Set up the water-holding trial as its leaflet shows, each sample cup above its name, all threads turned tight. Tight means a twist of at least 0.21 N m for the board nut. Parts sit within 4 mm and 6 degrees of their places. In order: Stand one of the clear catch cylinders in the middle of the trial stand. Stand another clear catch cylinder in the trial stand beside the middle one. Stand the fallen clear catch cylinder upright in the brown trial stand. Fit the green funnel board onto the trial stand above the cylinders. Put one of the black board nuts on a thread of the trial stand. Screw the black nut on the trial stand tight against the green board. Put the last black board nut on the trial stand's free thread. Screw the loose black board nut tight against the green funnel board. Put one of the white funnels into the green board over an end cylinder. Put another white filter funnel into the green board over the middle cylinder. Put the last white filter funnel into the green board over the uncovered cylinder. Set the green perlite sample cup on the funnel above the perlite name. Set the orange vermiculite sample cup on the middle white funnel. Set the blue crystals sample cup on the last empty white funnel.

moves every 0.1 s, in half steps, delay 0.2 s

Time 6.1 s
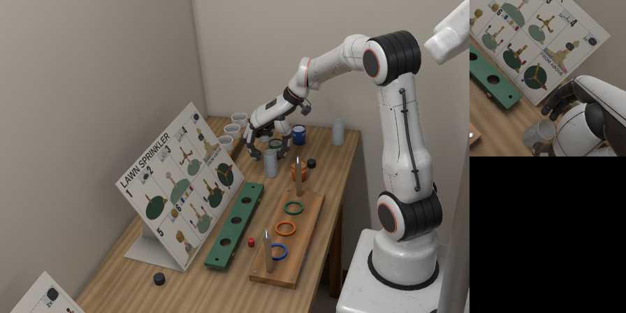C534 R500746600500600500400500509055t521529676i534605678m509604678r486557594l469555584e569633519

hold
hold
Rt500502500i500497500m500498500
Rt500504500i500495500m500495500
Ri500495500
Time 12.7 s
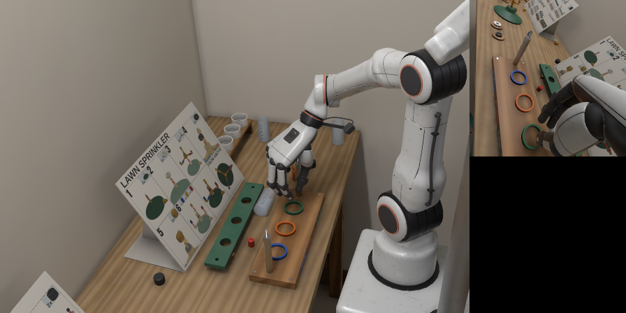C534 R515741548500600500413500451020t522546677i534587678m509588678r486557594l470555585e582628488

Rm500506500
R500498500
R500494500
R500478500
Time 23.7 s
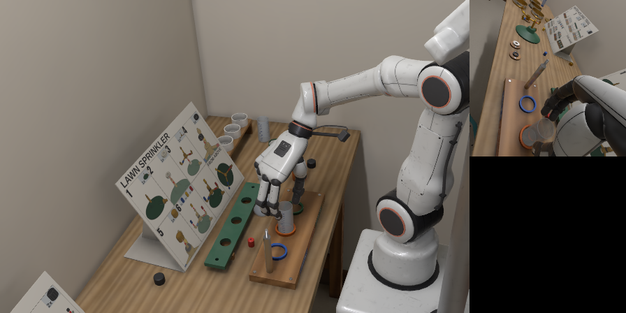C534 R509734528499600500424499435054t522529677i534604678m509604678r486557587l469557579e590630478

R485450562491528503500r500500503l500500502
R482468576490534501500r500500503l500500502
R480484577491534503500r500500503
R480496577491534503500
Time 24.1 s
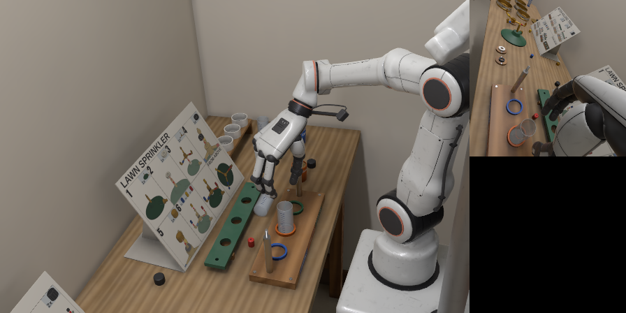C534 R507723535497600497417496444054t522529677i534604678m509604678r486557591l470555583e589629479

R482498576493536504500l501500500
R482500576491536505500
R483500577491536505500
R481502579493536504500
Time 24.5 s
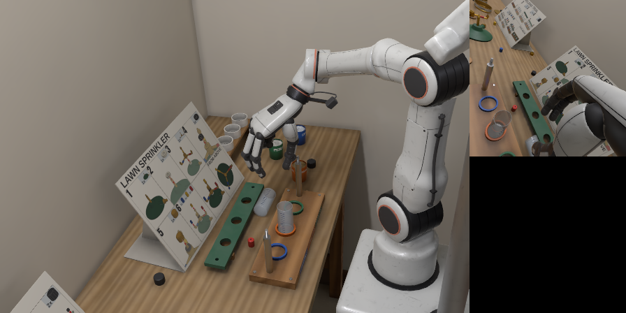C534 R502721551494599490406491468054t522529677i534604678m509604678r486557594l470555585e582628487

R484502576494534503500
R487502576493536504500
R489502575494536506500
R491500575494536506500
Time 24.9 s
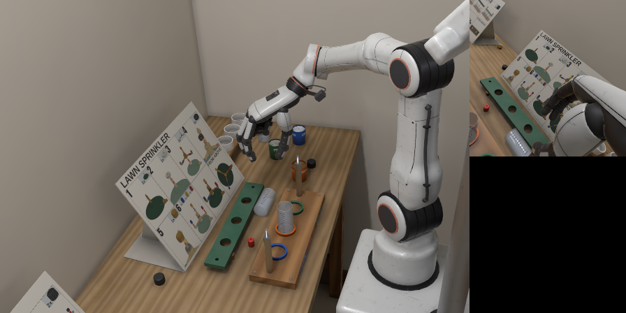C534 R498720567489598484401488494054t522529677i534604678m509604678r486557594l470555585e578628496

R494500575493536504500
R498502576493538504500
R501502574494536503500
R508502572494536503500
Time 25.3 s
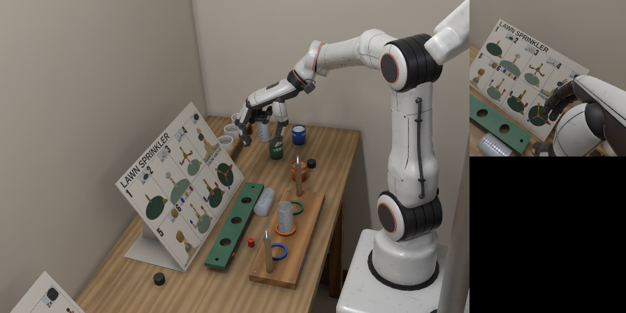C534 R494720585481596480404486524054t522529677i534604678m509605678r486557594l470555585e575629506

R516500574494536506500
R521502571494536506500
R524504571494536503500
R523510570491536503500
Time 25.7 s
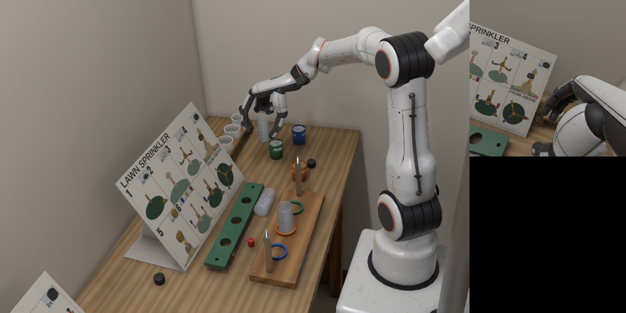C534 R496720601473594480414486549054t522529677i534604678m509605678r486557594l470555585e574630511

R518512571493536504500
R513516571494536503500
R509518569494536503500
R506522569491536503500
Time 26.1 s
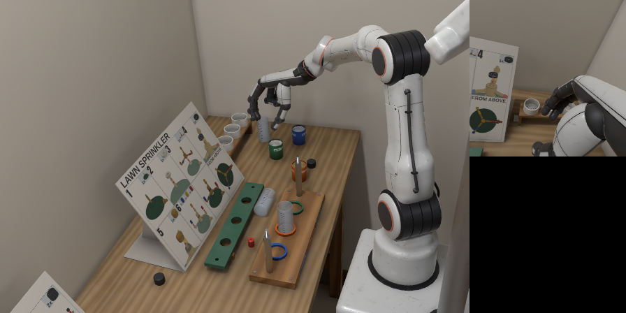C534 R499722617465592481430488571054t522529677i534604678m509605678r486557594l470555585e573632518

R501522571491536503500
R499524571494536503500
R497524569494536503500
R497526569494538503500
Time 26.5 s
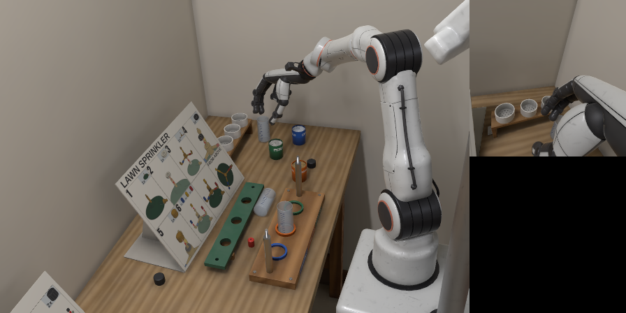C534 R499726631460590483448493585054t522529677i534604678m509605678r486557594l470555585e571634524

R497524566494536503500
R496520554496528501500
R498514538499520501500
R500508520500512500500
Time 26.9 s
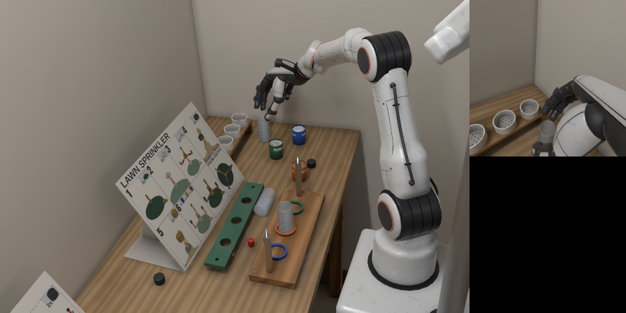C534 R498732648454588488474500597054t522529677i534604678m509605678r486557594l470555585e568639534

hold
hold
hold
hold
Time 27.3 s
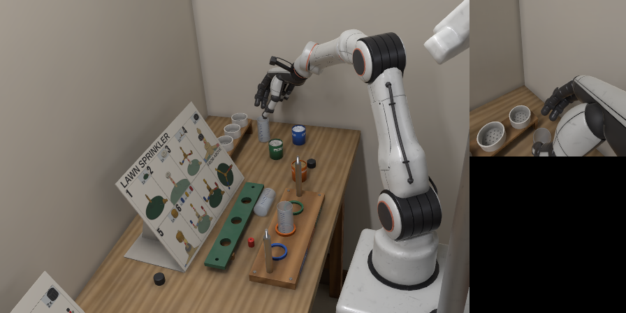C534 R497734652453588490481501598054t522529677i534604678m509605678r486557594l470555585e567640535

R499498499
R497508497
R497526494
R497540494500502500500
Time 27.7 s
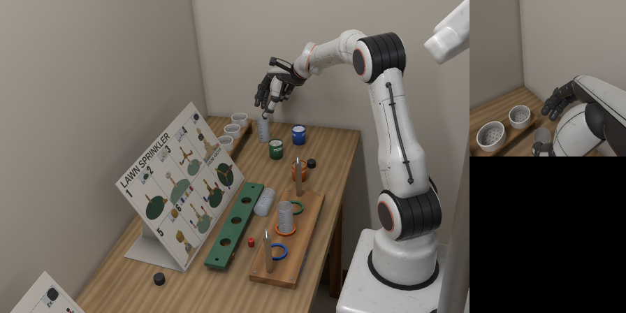C534 R497734652453588491481500598054t522529677i534604678m509605678r486557594l470555585e567640535

R497544497
R500542497
R501538499
R501524499
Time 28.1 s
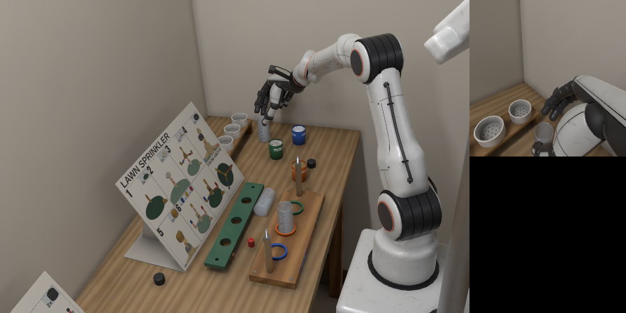C534 R497741652453588491482500598054t522529677i534604678m509605678r486557594l470555585e566642537

R500510497
hold
hold
hold
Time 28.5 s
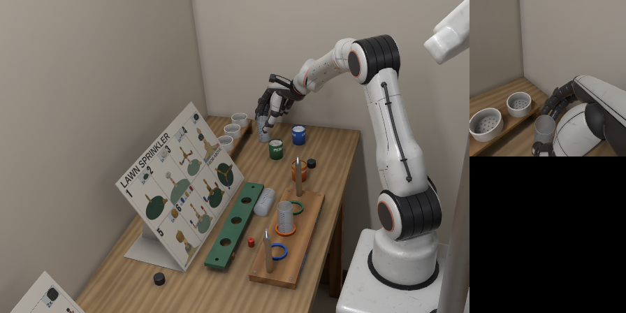C534 R497747652453588491482500598054t522529677i534604678m509605678r486557594l470555585e565643540

hold
hold
R501496496
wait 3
Rt500505500i500495500m500495500
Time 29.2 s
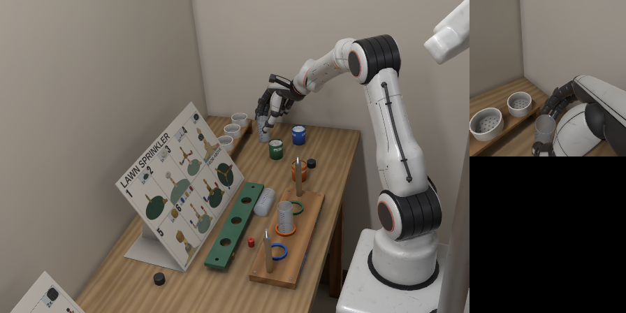C534 R497747652453588491482500598054t522529677i534604678m509605678r486557594l470555585e565643539

hold
Rt500505500i500495500m500495500
Rt500504500i500495500m500495500
Rt500504500m500495500
Rt499504500i500495500m500495500
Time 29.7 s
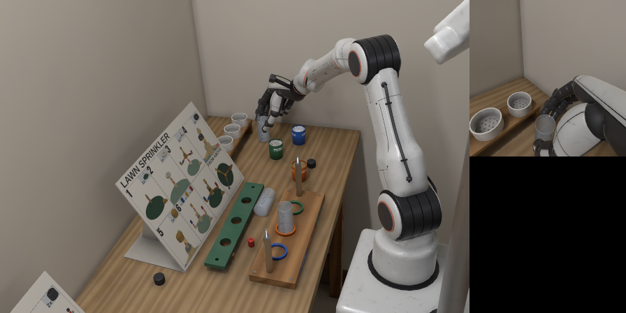C534 R497747652453588491482500598043t522534677i534598678m509599678r486557594l470555585e565643539

Rt499504500i500495500m500495500
Rt500501500i499500500m500499500
Rt501507498i499499499m500498498r500500498l500500499
Rt501513497i499496499m499495498r500500496l501500496
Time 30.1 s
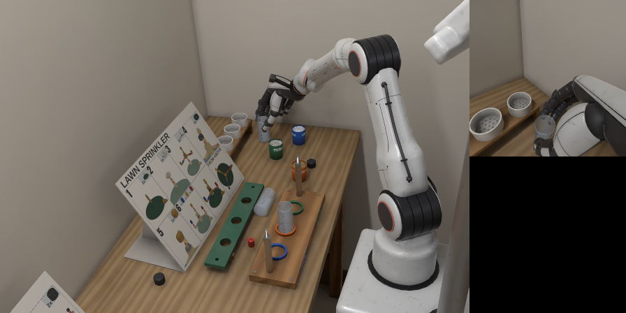C534 R497747652453588491482500598036t521536677i534594678m509594679r486557594l470555585e565643539

Rt501515496i499493498m499493497r500500496
Rr500500496l501501496
R500486497t501514497i499492498m500492498r500500496l501501496
R500464497r500500496
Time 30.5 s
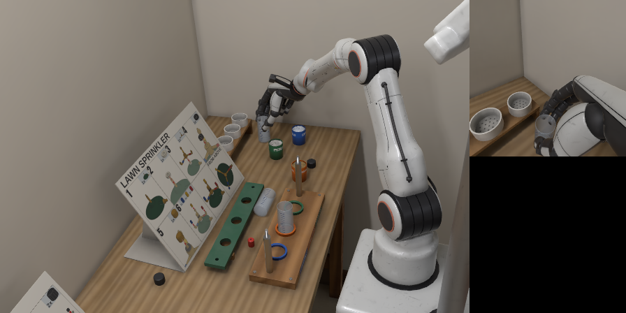C534 R497747652453588491482500598034t522538676i533594678m508594678r486557590l470555581e565643539

R495440486501496501500r500501496l500501497
R487424466500488500500r500501496l500501497
R477430439500480500500
R469448419500472500500r499501497l500501497
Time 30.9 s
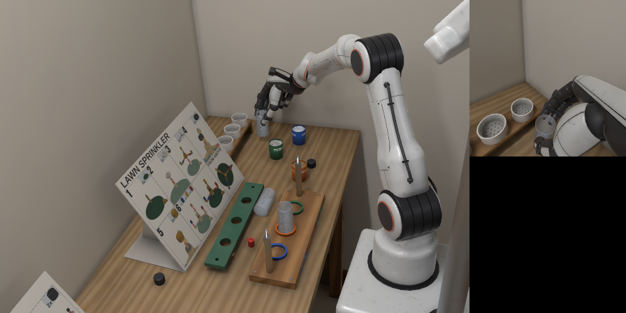C534 R495737648453588490478500598034t522538676i533594678m509594678r487557584l470557576e566639534

R464472405499466499500
R461486399499464499500r499502498l500501498
R460496397499462501500
R460498397499462501500
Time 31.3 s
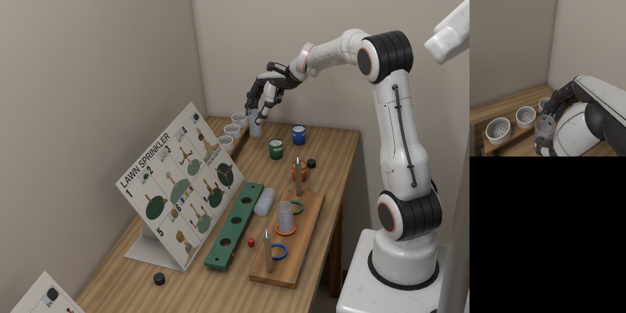C534 R489729628457588481457499590034t522538676i533594678m509593678r486559581l469558573e568635524

R462500397497464500500t500515497r500502499l500501500
R465498397497464500500
R470500393496462501500
R475500393496462501500
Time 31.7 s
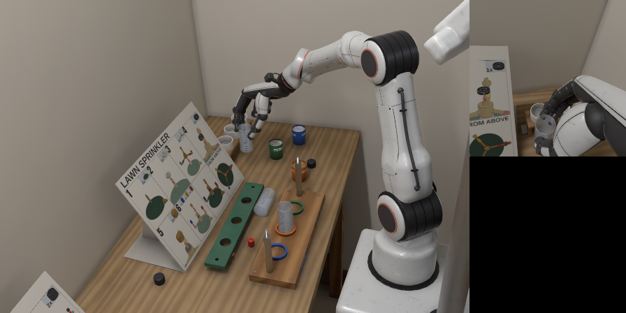C534 R481729606464588470435499576034t522538677i533594678m509594678r486561580l469560572e569632517

R481500391497462500500
R488500392497462500500
R495500391497460500500
R502500393497460500500
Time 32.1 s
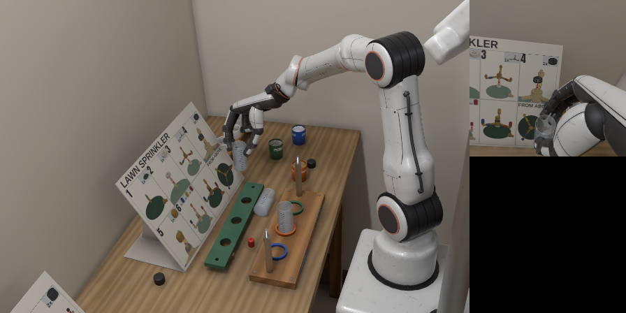C534 R478729582474588461417500555034t521538677i533594678m509594678r486561580l469560572e570630510

R509498391497462500500
R515498391497462500500
R522500390497462500500
R526500392496462501500
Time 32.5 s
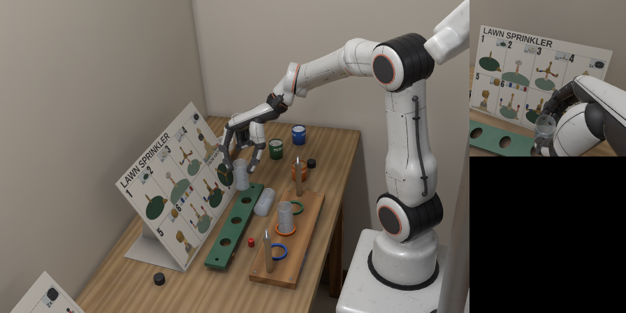C534 R480729561484589456406500534034t521538677i533594678m509594678r486561580l469560572e572629505

R533500393496462501500
R535500395496462499500
R535500397497464497500
R536502396496464499500
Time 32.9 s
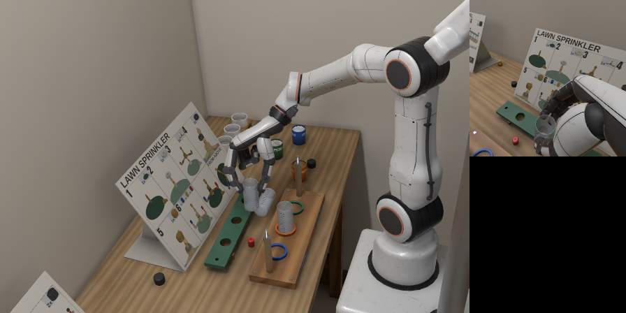C534 R488729538496589454400499507034t521538677i533594678m509594678r486561580l469560572e576628497

R537508397496464499500
R536516402496466499500
R528526420497472500500
R519534448497480500500
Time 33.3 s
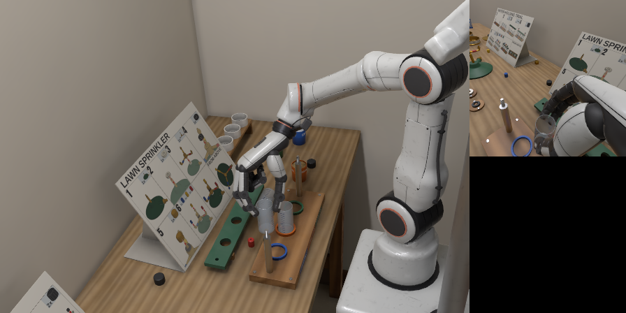C534 R497731516509589454402500481034t521538677i533594678m509594678r486561580l469560572e582628489

R510530473
hold
R501504499497498500500
hold
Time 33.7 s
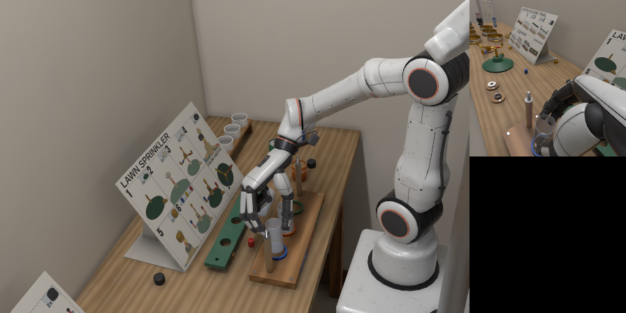C534 R501737506514588455405500470034t521538677i533594678m509594678r486561580l469560572e584628488

hold
hold
R503502500503500500500
R503506500506500500500
R504506501
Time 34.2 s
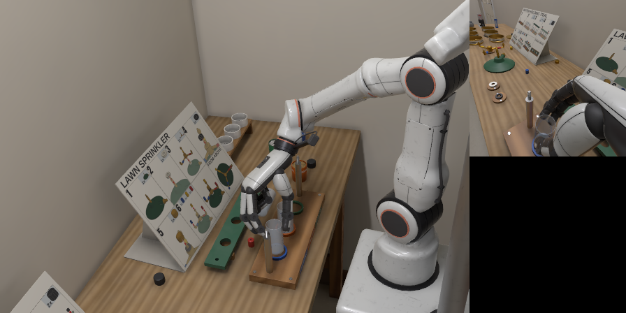C534 R501737507515588455405500469034t521538677i533594678m509594678r486561580l469560572e583628489

R503504503503500500500
R503506503503500500500
R501508501
R500510500
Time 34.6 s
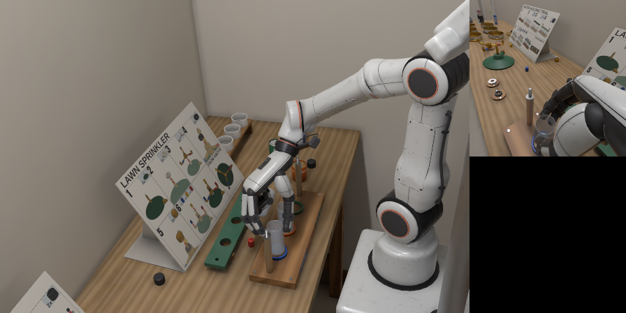C534 R501738507515589457405501469034t521538677i533594678m509594678r486561580l469560572e584628488

R500510500
R501510499
R501506501
R501502501
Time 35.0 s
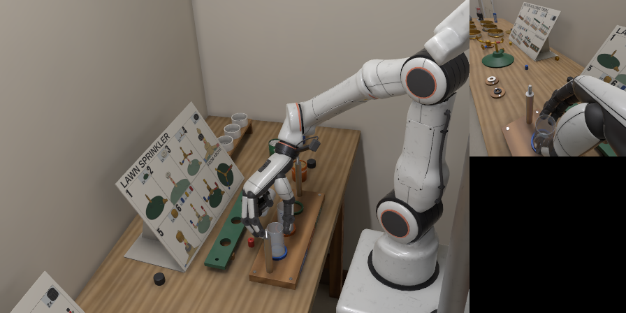C534 R501741507515589458405501469034t521538677i533594678m509594678r486561580l469560572e583628489

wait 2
Rt500507499i500497500m500496499
Rt501500500i500499500m500499500
Rt500499500i500501500m500501500
Rt500499500i500502500m500502500
Rt500499500i500503500m500503500
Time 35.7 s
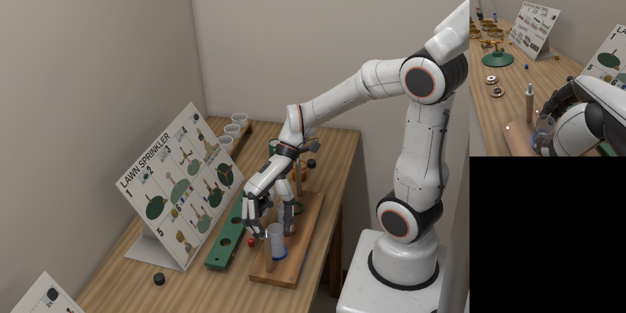C534 R501741507515589458405501469037t522536677i534595678m509595678r486561580l469560572e583628489

R500498500t500498500i500503500m500503500
R500496500t500492500i500508500m500508500r500499502l501497503
R500492500m500508500r500497509l500498504
R500476500r500499507l501498508
R500456500r500499503l501499505
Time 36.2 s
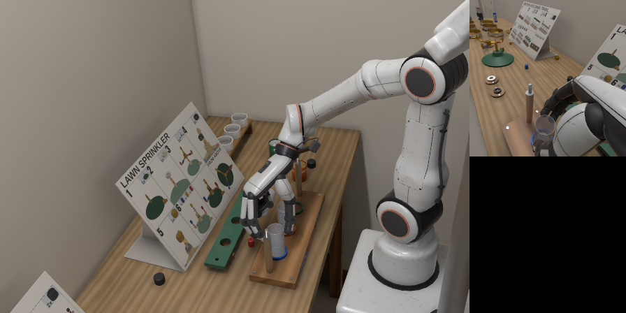C534 R501741507515589458405501469052t522529677i534603678m509603678r486559583l469557575e583628489

R500438500r500500503
R500428500l500500502
R500426500r500500503l500500502
R500436500r500500503l500500502
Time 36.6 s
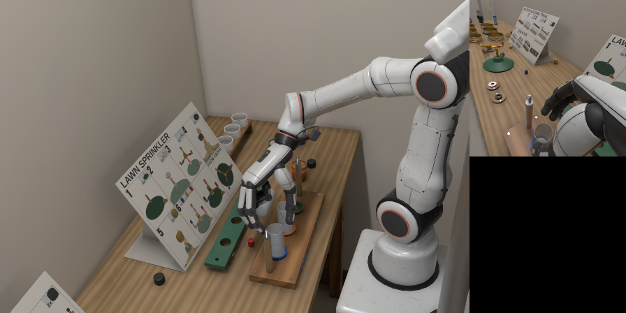C534 R501729507514590458405501469055t522528677i534604678m509605678r486558589l469556581e589629483

R501460501l501500502
Rr500499502
Rr500499502l501499502
hold
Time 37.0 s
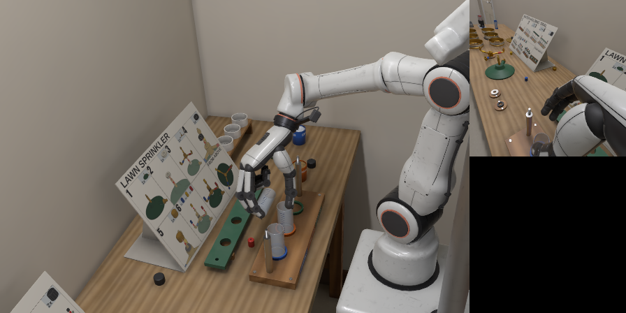C534 R502720507514590458405501469055t522528677i534604678m509605678r486558592l470556583e591629480

R500500500
hold
hold
R500502503
hold
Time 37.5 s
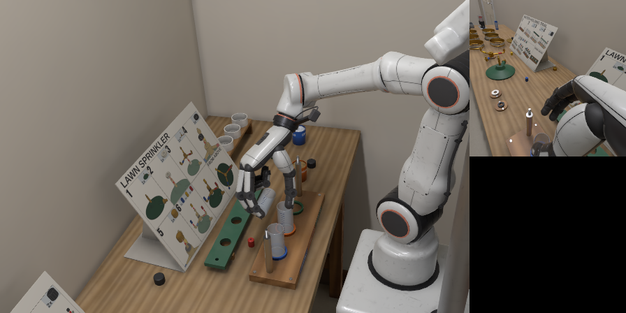C534 R501720507515589458405501469055t522528677i534604678m509605678r486557594l470555585e591629481

hold
hold
B498498500
B491491500
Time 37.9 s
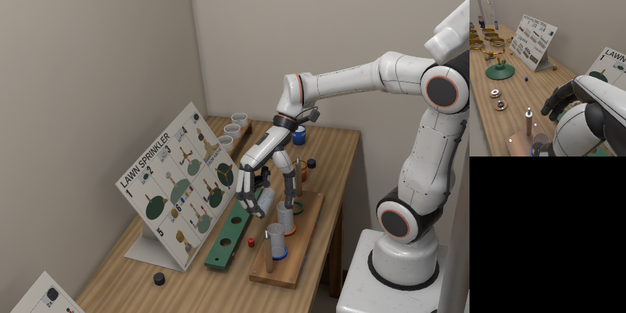C534 R501720507515589458405501469055t522528677i534604678m509605678r486557594l470555585e591629481

B481482500
B471474500
B464467499
B458461499
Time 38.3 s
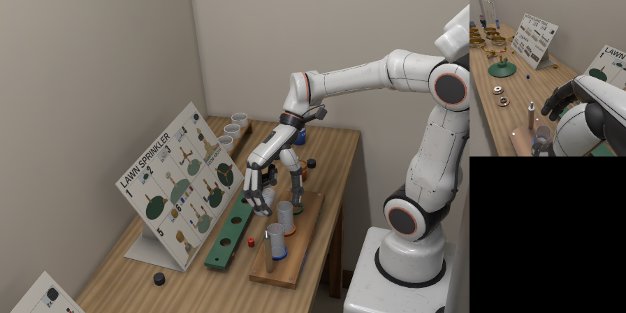C534 R511720511515589458405501469055t522528677i534604678m509605678r486557594l470555585e600629485

B454458500
B455458500
B457460499
B461464499
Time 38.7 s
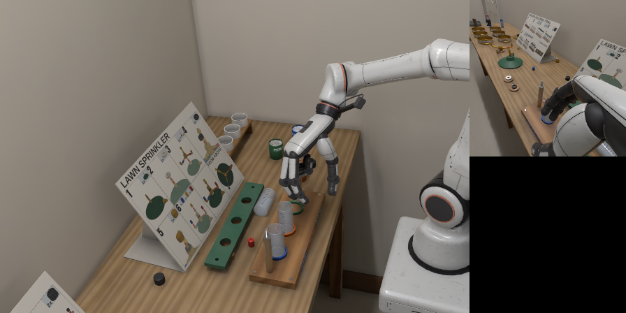C534 R535720520515589458405501469055t522528677i534604678m509605678r486557594l470555585e624629494

B466470500
B475477500
B484485500
hold
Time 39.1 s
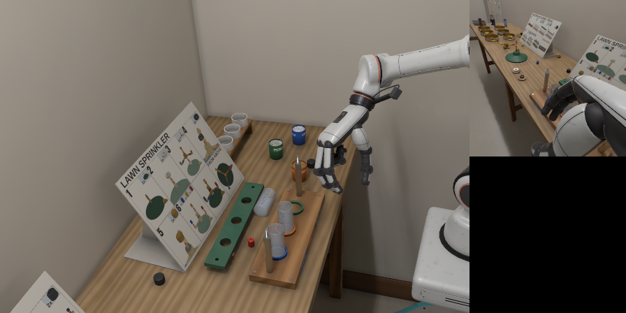C534 R554720527514589458405501469055t522528677i534604678m509605678r486557594l470555585e643629500

hold
hold
hold
hold
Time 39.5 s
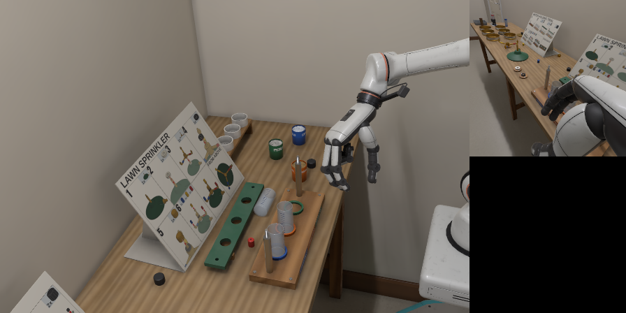C534 R556720528515589458405501469055t522528677i534604678m509605678r486557594l470555585e645629501

R484498507504508501500
R467498512508516503500
R450498517513522504500
R437498519517526506500
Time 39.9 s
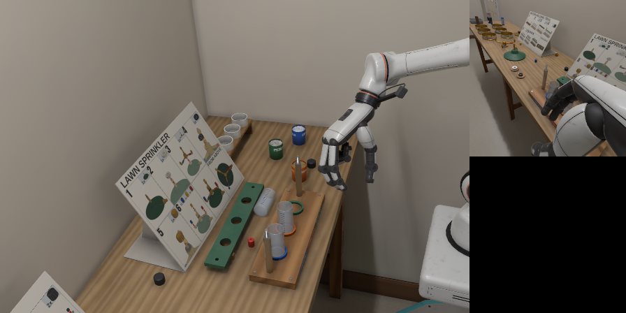C534 R553720529513590459404501473055t522528677i534604678m509605678r486557594l470555585e645629501

R432498521518530507500
R432498524520532509500
R432498524520532509500
R432496521520530509500
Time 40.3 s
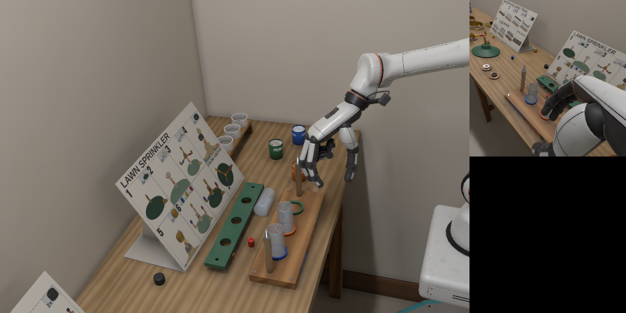C534 R537720534502595469400500495055t522528677i534604678m509605678r486557594l470555585e648630502

R430498523520530509500
R432502521520532509500
R437506519520530509500
R445506514520526509500
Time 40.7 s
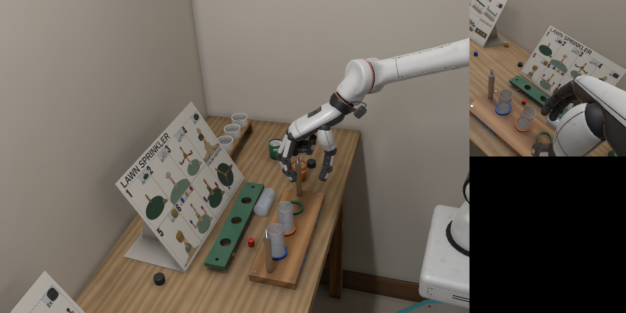C534 R521721539493598483402496517056t522528677i534604678m509605678r486557594l470555585e647629506

R452508513517522509500
R460510511513518507500
R466512508511516506500
R467512506511516506500
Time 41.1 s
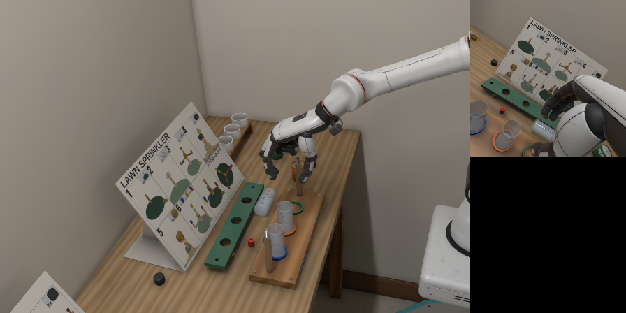C534 R511723542487599495406489533056t522528677i534604678m509605678r486557594l470555585e644628509

R470512506511514506500
R473516507510514504500
R474516505508514503500
R474518505508514503500
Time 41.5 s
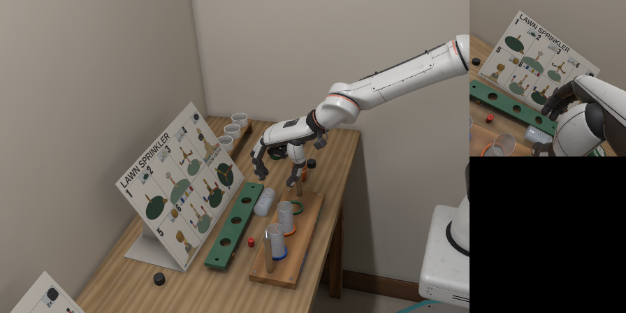C534 R504726544484599504411484542056t522528677i534604678m509605678r486557594l470555585e638628511

R474518508510514504500
R470522509510516504500
R467528509513518504500
R464532509514518503500
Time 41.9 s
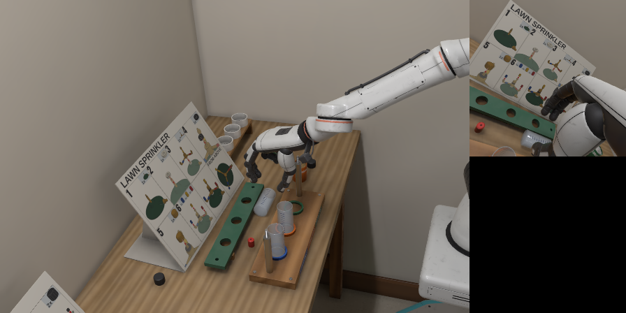C534 R498730546483598511416480550056t522528677i534604678m509605678r486557594l470555585e633628513

R460538511515522505500
R456546512517526506500
R462542509514522506500
R470532506511516506500
